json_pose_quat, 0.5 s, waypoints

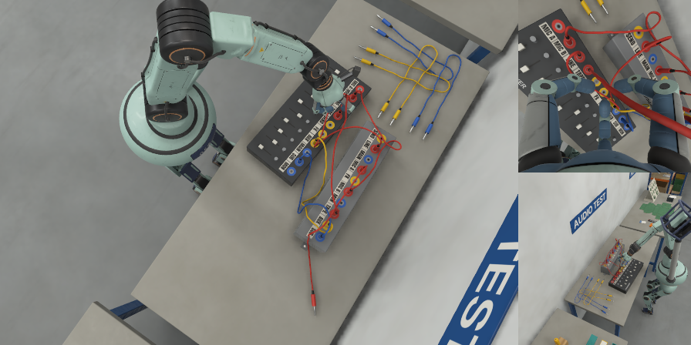R 398 281 1043, 45 15 -88, 38 -92 4, 30, tips 0 -23 132, 20 12 132, -20 12 132. Base. Camera 433 -218 2143, -11 17 -98, 84 54 0
{"arm": {"position": [0.398, 0.281, 1.043], "rotation": [0.030, -0.950, -0.195, -0.241], "gripper": 0.030, "thumb": [0.000, -0.023, 0.132], "index": [0.020, 0.012, 0.132], "middle": [-0.020, 0.012, 0.132]}, "base": [0.000, 0.000, 0.000]}

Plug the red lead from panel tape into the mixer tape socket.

{"arm": {"position": [0.399, 0.282, 1.041], "rotation": [0.004, -0.966, -0.091, -0.243], "gripper": 0.031, "thumb": [0.000, -0.024, 0.133], "middle": [-0.020, 0.012, 0.133]}}
